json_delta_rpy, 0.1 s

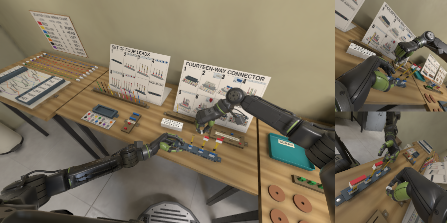R 470 -119 878, -9 0 -100, -13 99 1, 0, tips 15 38 124, 16 56 125, 7 44 64, -10 41 58, -22 41 52. L 379 -22 881, -11 -97 -21, -99 11 0, 14, tips 15 -32 124, 24 -62 125, 6 -62 125, -10 -41 66, -21 -39 60. Base. Head 6 49. Camera 101 8 1427, 65 7 -75, 10 -99 0

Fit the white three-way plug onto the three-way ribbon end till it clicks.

{"right": {"position": {"x": -0.7, "y": 1.2, "z": 4.2}, "rotation": {"roll": -0.1, "pitch": 0.0, "yaw": -4.0}}}
